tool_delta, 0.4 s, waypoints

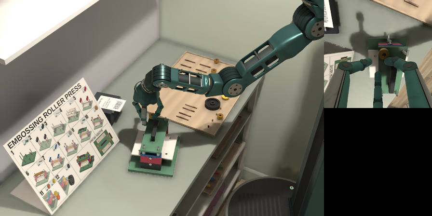R -45 1159 1303, 0 100 0, 77 0 -64, 36, tips 0 -26 152, 24 14 152, -22 13 152. Base. Camera 1303, 1 65 76, 100 -1 0

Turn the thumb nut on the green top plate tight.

R505465499500500500498t500500500i498499500m500500500 B500500500
